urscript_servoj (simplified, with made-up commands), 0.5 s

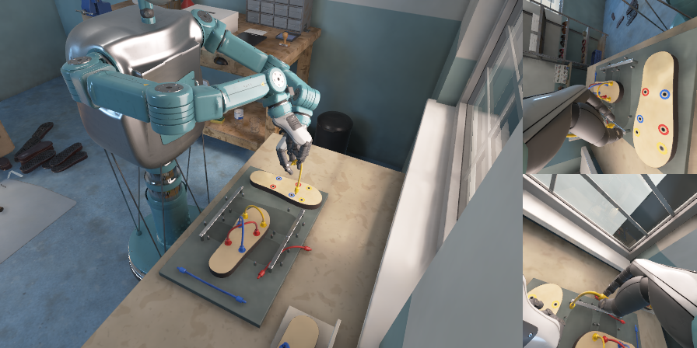R joints 104 13 -98 88 59 -88 97, 572 -41 238, 0 0 -100, 94 -34 0, 1, tips 16 36 125, 17 58 127, 7 45 63. L joints 66 25 -61 85 82 -65 -82, 547 38 140, 47 -15 -87, 46 89 9, 9, tips 15 -30 125, 16 -64 126, 7 -44 75. Torso joints 295. Base. Camera 806 -745 817, -33 68 -65, 89 46 3
right: servoj([1.8071, 0.2220, -1.7030, 1.5390, 1.0291, -1.5350, 1.6971])
right: rq_move(253)
right: set_thumb([0.016, 0.036, 0.125])
right: set_index([0.017, 0.058, 0.127])
right: set_middle([0.007, 0.045, 0.063])
left: servoj([1.1432, 0.4445, -1.0645, 1.4835, 1.4386, -1.1260, -1.4355])
left: rq_move(231)
left: set_thumb([0.015, -0.030, 0.125])
left: set_index([0.016, -0.064, 0.126])
left: set_middle([0.007, -0.044, 0.075])
set_torso([0.295])
set_base([0.000, 0.000, 0.0000])

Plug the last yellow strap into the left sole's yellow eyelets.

right: servoj([1.7383, 0.1980, -1.7372, 1.5031, 0.9710, -1.4969, 1.7338])
right: rq_move(255)
right: set_thumb([0.018, 0.046, 0.122])
right: set_index([0.017, 0.049, 0.123])
left: servoj([1.0096, 0.4719, -0.9776, 1.4798, 1.5204, -0.9405, -1.7348])
left: rq_move(230)
left: set_thumb([0.015, -0.029, 0.125])
left: set_index([0.015, -0.065, 0.126])
left: set_middle([0.007, -0.044, 0.074])
set_base([0.000, 0.000, -0.0001])
